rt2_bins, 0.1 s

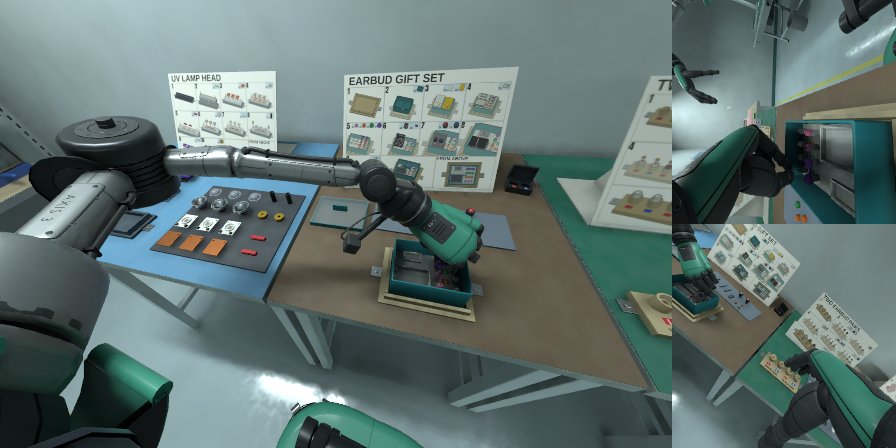R 302 -422 235, 0 0 -100, 98 21 0, 96, tips 15 -12 123, 21 106 124, 4 106 125, -13 107 122, -28 104 102. L 471 -59 70, 51 -36 -78, 55 83 -2, 0, tips 15 -40 124, 17 -53 126, 6 -44 73, -10 -40 65, -22 -39 59. Base. Camera 170 32 425, 62 30 -72, 36 -93 -8

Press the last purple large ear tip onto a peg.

0 128 128 128 128 128 128 0 128 128 128 128 128 128 128 128 128 128 128 128 128 128 128 128 128 128 128 128 130 255 128 129 128 128 128 128 128 128 128 128 128 128 128 128 128 128 128 128
